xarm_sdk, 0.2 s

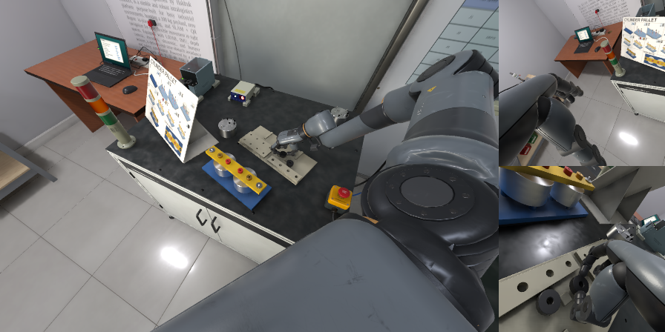R 508 -412 37, 1 2 -100, 71 70 2, 13, tips 17 26 108, 26 65 110, 6 45 63, -14 42 56. L 429 392 552, 0 0 -100, -100 0 0, 96, tips 17 13 122, 29 -106 123, 6 -107 125, -18 -107 121. Base. Head -28 54. Camera 114 -35 675, 51 -28 -81, -48 -88 0
right.set_servo_cartesian([508.0, -411.9, 37.0, 178.6, -0.6, 134.4])
right.set_gripper_position(115)
right.move_thumb(17.2, 25.8, 107.6)
right.move_index(25.6, 65.5, 109.5)
right.move_middle(5.6, 45.1, 63.5)
right.move_ring(-13.5, 42.4, 56.2)
left.set_servo_cartesian([429.3, 391.8, 552.3, 180.0, 0.0, -90.0])
left.set_gripper_position(850)
left.move_thumb(16.9, 12.7, 121.9)
left.move_index(29.1, -106.0, 123.5)
left.move_middle(5.6, -106.9, 124.6)
left.move_ring(-18.0, -107.0, 121.0)
base.move(0.0, 0.0, 0.0)
head.move(-28.4, 54.3)

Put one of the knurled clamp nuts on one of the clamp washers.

right.set_servo_cartesian([513.0, -398.6, 50.8, 178.6, -0.6, 131.9])
right.set_gripper_position(0)
right.move_thumb(18.3, 30.4, 105.4)
right.move_index(25.6, 58.2, 106.6)
right.move_ring(-13.4, 42.5, 56.2)
left.set_servo_cartesian([429.1, 391.9, 552.3, 180.1, 0.0, -90.0])
